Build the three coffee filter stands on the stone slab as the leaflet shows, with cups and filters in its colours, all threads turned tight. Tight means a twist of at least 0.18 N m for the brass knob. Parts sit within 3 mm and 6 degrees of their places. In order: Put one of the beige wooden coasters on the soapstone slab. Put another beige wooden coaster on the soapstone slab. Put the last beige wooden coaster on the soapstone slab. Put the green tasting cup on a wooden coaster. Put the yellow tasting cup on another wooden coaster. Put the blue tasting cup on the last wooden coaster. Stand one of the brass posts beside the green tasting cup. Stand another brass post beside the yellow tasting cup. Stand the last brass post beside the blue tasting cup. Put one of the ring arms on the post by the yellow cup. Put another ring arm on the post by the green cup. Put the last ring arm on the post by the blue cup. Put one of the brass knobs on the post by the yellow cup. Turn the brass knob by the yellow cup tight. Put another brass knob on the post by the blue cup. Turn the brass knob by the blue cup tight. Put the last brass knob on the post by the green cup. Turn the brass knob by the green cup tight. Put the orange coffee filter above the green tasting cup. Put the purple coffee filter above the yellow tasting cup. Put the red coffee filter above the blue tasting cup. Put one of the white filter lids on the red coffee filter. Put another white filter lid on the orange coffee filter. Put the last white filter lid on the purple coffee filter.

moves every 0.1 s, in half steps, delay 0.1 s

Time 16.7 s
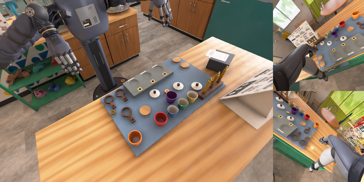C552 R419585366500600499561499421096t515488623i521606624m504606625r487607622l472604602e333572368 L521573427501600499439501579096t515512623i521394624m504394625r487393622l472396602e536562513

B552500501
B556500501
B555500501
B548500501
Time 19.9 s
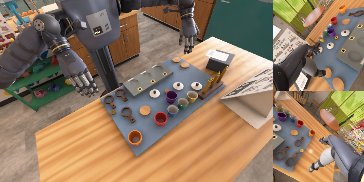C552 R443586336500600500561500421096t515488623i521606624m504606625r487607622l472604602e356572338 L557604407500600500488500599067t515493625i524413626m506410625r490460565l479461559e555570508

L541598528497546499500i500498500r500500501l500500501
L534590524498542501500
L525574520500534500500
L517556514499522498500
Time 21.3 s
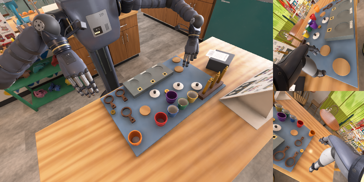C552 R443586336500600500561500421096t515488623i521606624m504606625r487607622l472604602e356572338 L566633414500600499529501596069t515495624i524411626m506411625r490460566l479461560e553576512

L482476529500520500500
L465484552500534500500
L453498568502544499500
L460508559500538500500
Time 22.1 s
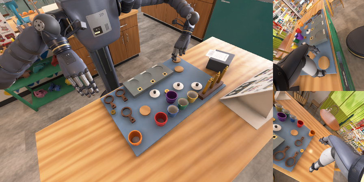C552 R443586336500600500561500421096t515488623i521606624m504606625r487607622l472604602e356572338 L556632429500600499560500580069t515495624i524411626m506411625r490460566l479461560e549571521

hold
L501500502
hold
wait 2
L500514500
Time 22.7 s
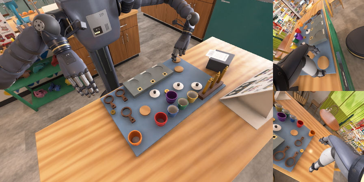C552 R443586336500600500561500421096t515488623i521606624m504606625r487607622l472604602e356572338 L556633429500600499560501580069t515495624i524411626m506411625r490460566l479461560e549571520

L502528499
L502528499
L499520498t500495500i500503500m500504500
L499514498t500487500i500511500m500512500
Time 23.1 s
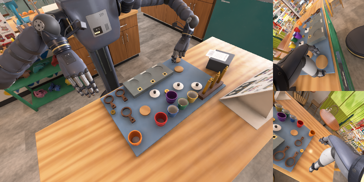C552 R443586336500600500561500421096t515488623i521606624m504606625r487607622l472604602e356572338 L556637429500600499560501580069t515495624i524411626m506411625r490460566l479461560e550573520

L500508500i500511500m500512500
L500504500t500498500i500500499m500501500
Lt500495500i500500499m500501500r500500499l500500499
Lt500490499i499502500m500502499r500500497l500500497
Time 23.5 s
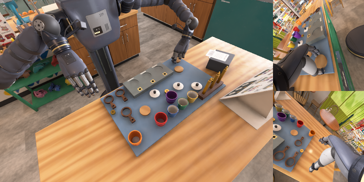C552 R443586336500600500561500421096t515488623i521606624m504606625r487607622l472604602e356572338 L556639429500600499560501580053t515487624i524420626m506420625r490460566l479461560e550573519

Lt500488499i499505500m500505499l501500497
Lt500488499i500506500m500506499r500500497
Lt501488499m500507499r500500497l501499498
Ll500500498
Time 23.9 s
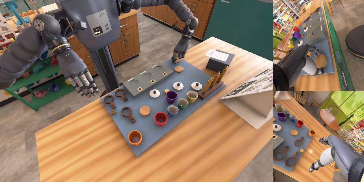C552 R443586336500600500561500421096t515488623i521606624m504606625r487607622l472604602e356572338 L556639429500600499560500580051t515486624i523420625m506420625r490460563l479461557e550573519

Lt501487499r500500497l500500498
Lr500500497l500500498
hold
Lr500499497l500499498
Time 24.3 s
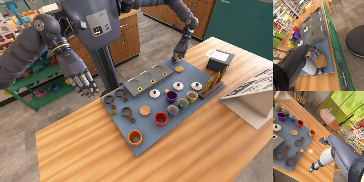C552 R443586336500600500561500421096t515488623i521606624m504606625r487607622l472604602e356572338 L556639429500600499560500580050t515486625i524420625m506421625r491460560l479460554e550573519

Rr500499500
Ri501500500m501500500r500480501l501492504
Ri502500500m502500500r501448487l503463506 Lr499499499l500499499
Rr502437457l507439486
Ri502500500r502457447l506446460
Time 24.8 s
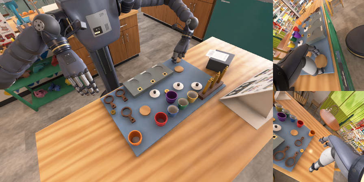C552 R443586336500600500561500421096t515488623i522605624m505606625r488583622l473592608e356572338 L556639429500600499560500580050t515486625i524420625m506421625r490459557l479459552e550573519

Rr502485460l505473455 Lr500499499l500499499
Rr501499486l501496473
Rr500500498l500500491
R503502501500498500500t500504501i500493501m500496500r500501497l500500495 L497498499
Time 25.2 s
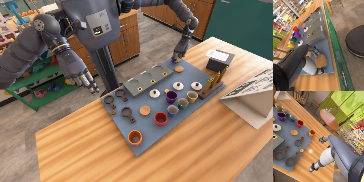C552 R443586336500600500561500421096t515488623i524605624m506606625r490540569l479539565e356572338 L556639429500600499560500580050t515486625i524420625m506421625r490458556l478458551e550573519

R518514499500492500500t500512501i500485501m500488500 L494480497500498500500
R537530497500484500500t500511501i500486501m500488500 L485458490500496500500
R559548495500472500500t500512500i500496500m500488500 L458450471500488500500
R574560493500464500500t500505500i500497500m500495500 L430456450500480500500
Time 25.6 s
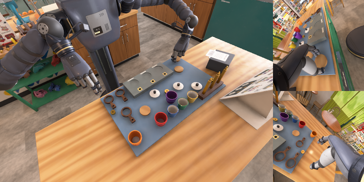C552 R447589336500600500566500425082t515498624i524592626m506596625r490541566l479539560e359574337 L555634428500600500559500581050t515485625i524420625m506420625r490458556l478458551e550572520

R583568493499460498500t500501500i500501500m501500500 L415468438500476500500
R586570493499460498500t500506501i500495500m500498500r500500499l500500499 L410482433498474501500
R588570494499460498500t500502500i500499500m500498500r500499500l501500500 L412494437498474501500e514522455
R588570494499458498500t500505500 L421500445498476501500
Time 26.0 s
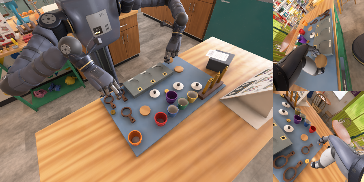C552 R467605334500600500587500450071t515505625i524589626m506591625r490541566l478539559e372584336 L535627414500600499543500590050t515485625i524420625m506420625r490458556l478458551e552576512

R587570495499458498500t500507500i500498500m500496500r500500498l500501498 L437504457498482501500
R584570494499460498500t500498500i500500499m500499500r500501500l500501500 L452508467500486500500
R578568495499464498500r500500501l500500501 L470510480500490500500
R568562494498468497500i500502500l500500501 L487508489
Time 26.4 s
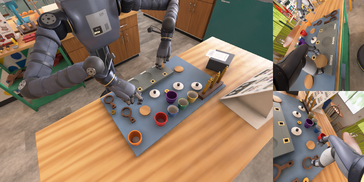C552 R483618333499600500597501475064t515509625i524588625m506588625r490540565l479539558e382590337 L524628405501600499532500595050t515485625i524420625m506420625r490458556l478458551e554580505

R551552497498476497500m500501500 L494506497
R536542498499484498500 L498504501
R521528500499490498500
R511518499
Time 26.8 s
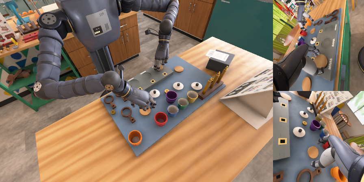C552 R495630333500600500600500494070t515504625i524590625m506589625r490540566l479539559e392594339 L522630404500600499530501595050t515485625i524420625m506420625r490458556l478458551e554582503

R503510498500498500500
hold
hold
hold
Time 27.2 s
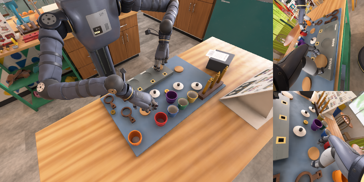C552 R496633332500600499600500496070t515504625i524590625m506589625r490540566l479539559e394595339 L522630404500600499530501595050t515485625i524420625m506420625r490458556l478458551e554582503

hold
L500508500
L502514499
L502514499
L500508500
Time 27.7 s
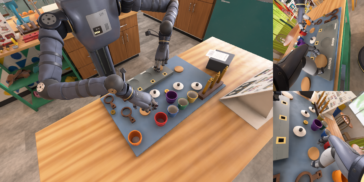C552 R496633332500600499600500496070t515504625i524590625m506589625r490540566l479539559e394595339 L522632404500600499530501595050t515485625i524420625m506420625r490458556l478458551e554582503

hold
L500502500
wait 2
R502514499 Lt500494500i499503500m500503500
R501526497 Lt499500500i500501500m500501500
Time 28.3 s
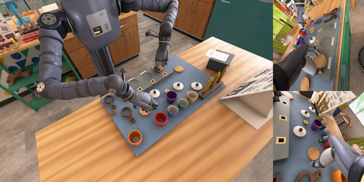C552 R496633332500600499600499496070t515504625i524590625m506589625r490540566l479539559e394595339 L522632404501600499530501595050t515485625i524420625m506420625r490458556l478458551e554583503

R499528498 Lt500502500i500499500m500499500
R500522500t500503500i500496500m500496500 L500498500t500503500i500497500m500497500
R501516502t500511500i500488500m500488500 L501480502500498500500t500504500i500496500m500496500
R501508502m500488500 L510462501500496500500t500508500i500492500m500492500r500501502l500501501
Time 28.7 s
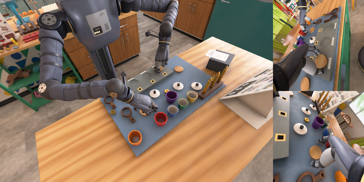C552 R496638332500600500600500496069t515504625i524589625m506588625r490540566l479539559e393598340 L522632404500600499530500595054t515487625i524418625m506419626r490458556l478458551e554583503

R500502500t500510500i500495500m500495500 L542464502500484500500t500508500r500501506l501502505
Rt500498500i500496500m500499500 L576478501500472500500i500496500r500500505l500502503
Rt500502500i500498500m500498500r500500499 L597490501500464500500r500501503l501502505
Rt500506499i499495499m500495499r500500497l500500498 L602500502500460500500r500500502l500501504
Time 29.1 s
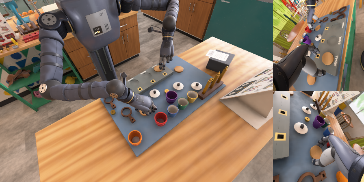C552 R496639332500600499600500496053t515512625i524579626m506580626r490540566l479539559e394598340 L534625404500600499515500599070t515496625i524411625m506411626r490459561l478460555e554578507

Rt500512498i499496499m500494498l501500497 L592512504500464500500r500500502
Rr500500497 L574520502500472500500r500500502
Rt500513499i500494500m500494499r500500497l501501498 L551524501499480498500r500500502l501500502
Rt501512499m500493499r500500497l501500498 L532526500499488498500r500500502
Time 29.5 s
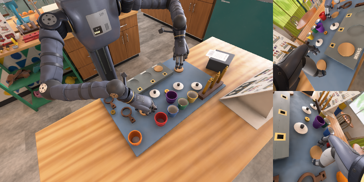C552 R497639332500600499600500496050t515513624i524578625m506578625r490540563l479539557e394598340 L551628405500600500492500600070t515496625i524411626m506411626r490459563l478461558e553578509

Rr500500497l500500498 L516522500500494500500r500500502
Rr500500497l500500498 L504516500
hold
Rr500501497l500501498 L498504501
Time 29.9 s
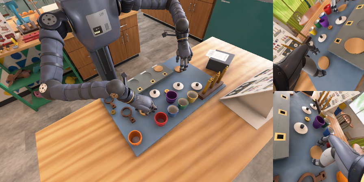C552 R497639332500600499600500496050t515513624i524578626m506578625r491540560l479540554e394598340 L555632405500600500486500599071t515496625i524411626m506411626r490459565l479461560e553579509

hold
hold
Rt500512499r499501499l500501499
hold
R498498501
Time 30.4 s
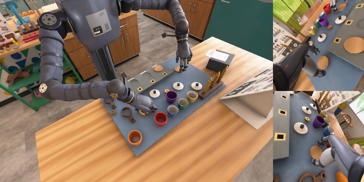C552 R497639332500600499600500496050t515513624i524578626m506578625r490541557l478541552e394598340 L555633405500600500486500599071t515496625i524411626m506411626r490459565l479461560e553579509

R498480505i499494499r500502499l500500499
R496462514501502497500
R488454539e483484491
R477456570500504500500
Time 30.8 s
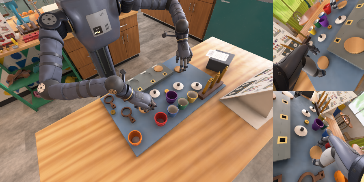C552 R496634334502600500600498495050t515513624i524577625m506577625r490543556l478542551e393597340 L555633405500600500486500599071t515496625i524411626m506411626r490459565l479461560e553579509

R472468589501506502500
R471480596501506502500
R471490599501504502500
R471496596500504500500
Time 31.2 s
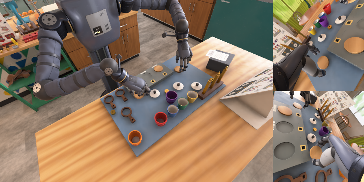C552 R490627354501600499600499492050t515513624i524577625m506577625r490543556l478541551e389596339 L555633405500600500487500599071t515496625i524411626m506411626r490459565l479461560e553579509

R474500588500504500500
R476504580501504502500
R481508561501504502500
R487510542
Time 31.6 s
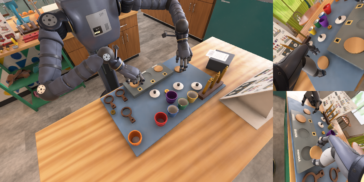C552 R484628372501600499599499488050t515513624i524577625m506577625r490543556l478541551e389601341 L555633405500600500486500599071t515496625i524411626m506411626r490459565l479461560e553579509

R493510525
R496508514 L499500498
R498506505
hold
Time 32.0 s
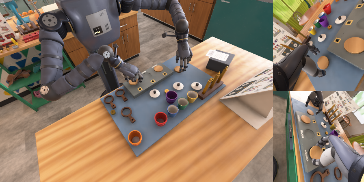C552 R482630377501600499599499488050t515513624i524577625m506577625r490543556l478541551e389603343 L555633405500600500487500599071t515496625i524411626m506411626r490459565l479461560e553579509

hold
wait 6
R501508497
R503516496
R502514499
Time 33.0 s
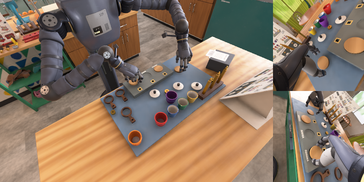C552 R483630377501600499599499488050t515513624i524577625m506577625r490543556l478541551e389604343 L555633405500600500487500599071t515496625i524411626m506411626r490459565l479461560e553579509

R500508500
R500504500
hold
hold
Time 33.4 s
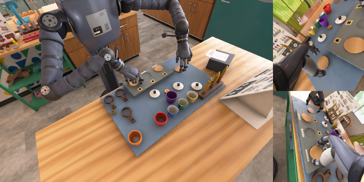C552 R483633377501600500599499488050t515513624i524577625m506577625r490543556l478541551e389604344 L555633405500600499486501599071t515496625i524411626m506411626r490459565l479461560e553579509

Rt501506500i500497500m500497500 L500514500e502496499
Rt501500500i500499500m500499500 L500526500
Rt500498500i500502500m500502500 L501526502
R500498500t500497500i500503500m500503500 L500520500t500498500i500504500m500504500
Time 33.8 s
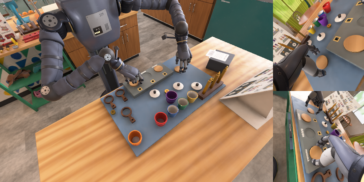C552 R483633376501600500599499488052t515511624i524578625m506578625r490543556l478541551e389605344 L555637405500600500486500599071t515496625i524411626m506411626r490459565l479461560e553579509

R499480498t500497500i500504500m500504500e504486491 L500514500499500498500t500490500i500512500m500512500
R501456490500502500500t499500500i500501500m500501500e507476484 L498508501
R504440466500506500500t500497500i500506500m500506500r500499502l500499501e508464482 Lt500491500i500505500m500505500
R510432440500508500500r500498506l501498505 Lt500496500m500501500
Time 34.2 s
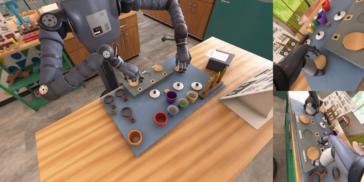C552 R483626375501600500599499487057t515509624i524581625m506581625r490543556l478541551e390602342 L555639405501600499486501599055t515491625i524421626m506421626r490459565l479461560e553580509

R511434418500512500500t500498500r500499505l500499504 L501502497i499503499m500503499l500500499
R513440408500514500500r500497504l500499503 Lt501493499i499506499m500506498r500500498l500500497
R513444405501514502500r500498504l501498503 Lt501489499i499507499m500507498r500500497
R513446405501512502500 Lm500504499
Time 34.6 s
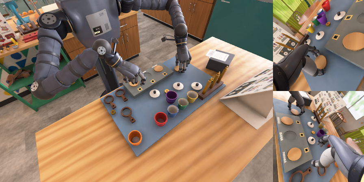C552 R486611354500600500597500476064t515507624i524586626m506586625r490539562l478539556e390591337 L555639405501600499486501599051t515490624i523424625m506424624r490459564l479461558e553580509

R514446407500512500500l501499502 L500502500t501487499i500506500m500505500r500500497l501499497
R514448407500514500500r500501501l500500501 Lt500487499r500500497
R513454413500514500500r500501501l500501501 Lm500506499
R511462421499512498500r500501501 Lr500500497l500500498
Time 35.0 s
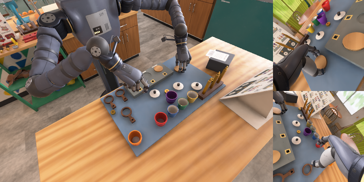C552 R489601337500600500595500468064t515507624i524586625m506586625r490539565l479538558e392585335 L555639405501600499486501599050t515490624i524424625m506424625r490459561l479460555e553580509

R509476438499508498500l500501501
R507488455498506501500r500500501
R503496473498504501500l500500501 Lr500499498l500499498
R501504486
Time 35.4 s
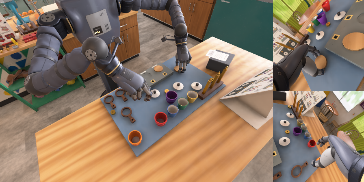C552 R491596324500600500593500463064t515507624i524586625m506586625r490540566l479539559e395581334 L555639405501600499486501599050t515490624i524425625m506425625r490459558l479460553e553580509

hold
R502504499 Li499506499r499499499l500499499
hold
hold
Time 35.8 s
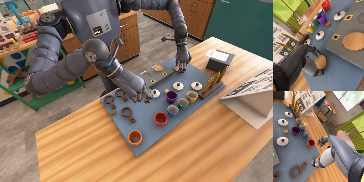C552 R491597323500600500593500462064t515507624i524586625m506586625r490540566l479539559e395581334 L555639405501600499486501599050t515490624i524425625m506425625r490458557l478458551e553580509

R500500500
hold
L500498500
L500480500
L495458498
L475440493500506500500
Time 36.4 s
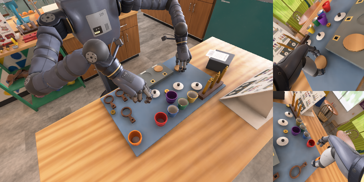C552 R491597323500600500593500462064t515507624i524586625m506586625r490540566l479539559e395581334 L555636405501600499486501599050t515490624i523425625m506425625r490458556l478458551e553579509

L454436487500512500500
L426460479500518500500
L406486475500522500500
L398500473501524502500
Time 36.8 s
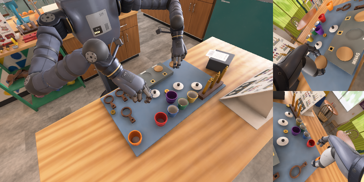C552 R491597323500600500593500462064t515507624i524586625m506586625r490540566l479539559e395581334 L542626402501600499497501600050t515490624i523425625m506425625r490458556l478458551e554578506

L398500473501524502500
L398500473500524500500
L399500474500524500500
L406502475500522500500e500526438
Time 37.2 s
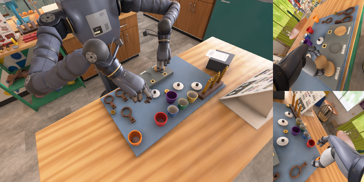C552 R491597323500600500593500462064t515507624i524586625m506586625r490540566l479539559e395581334 L517626395500600499517500599050t515490624i523425625m506425625r490458556l478458551e555586492

L418506477500518500500e498518439
L438512484501514502500e495518455
L459514488498510501500
L476514495498506501500
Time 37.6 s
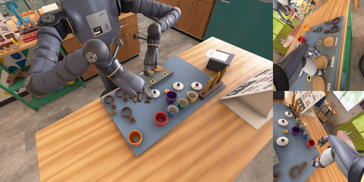C552 R491597323500600500593500462064t515507624i524586625m506586625r490540566l479539559e395581334 L504628391500600499528501596050t515490624i523425625m506425625r490458556l478458551e554590481

L488510500
L496508500
hold
hold
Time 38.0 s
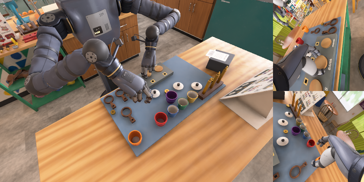C552 R491597323500600500593500462064t515507624i524586625m506586625r490540566l479539559e395581334 L502630390500600499529501596050t515490624i523425625m506425625r490458556l478458551e553591481

hold
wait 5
L500508496
L501514493
L500514496
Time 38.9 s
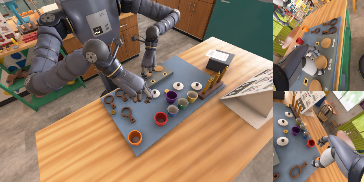C552 R491597323500600500593500462064t515507624i524586625m506586625r490540566l479539559e395581334 L502631390500600499529501596050t515490624i523425625m506425625r490458556l478458551e553592480

L499508498
hold
hold
L500502500
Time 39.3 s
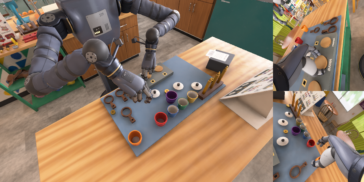C552 R491597323500600500593500462064t515507624i524586625m506586625r490540566l479539559e395581334 L502632389500600499529501596050t514490624i523425625m506425625r490458556l478458551e553593480

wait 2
Lt501494500i500503500m500503500
Lt500501500i500501500m500501500
Lt500502500i500498500m500499500
Lt500503500i500497500m500497500
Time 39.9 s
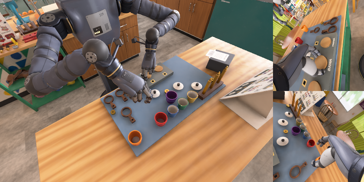C552 R491597323500600500593500462064t515507624i524586625m506586625r490540566l479539559e395581334 L502632389500600499529501596052t514491624i524424625m506424625r490458556l478458551e553593480

Lt500503500i500496500m500495500
Lt500508500i500489500m500488500r500501502l500501501
Lt501510500i500489500m500488500r500501504l500500503
Lt501510500m500492500l500501503
